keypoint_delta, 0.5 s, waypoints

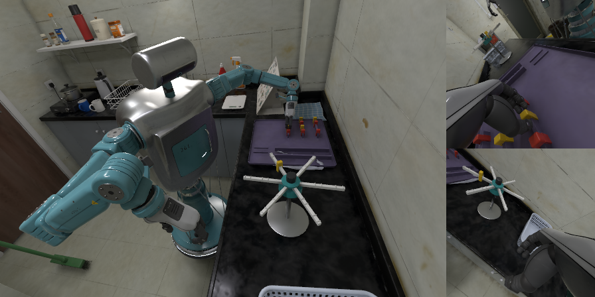R -162 454 259, -24 97 9, 95 26 -20, 52, tips 15 14 124, 21 80 125, 4 80 125. L 290 712 1037, 0 100 -2, 20 2 98, 22, tips 15 -29 124, 24 -65 125, 6 -66 125. Base. Camera 766, -9 62 78, 99 14 0

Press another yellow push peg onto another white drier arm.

R500500500496499501504501499t500500500i500500500m500500500 L500501500498500490502501509t500495500i500505500m500505500 B500500500
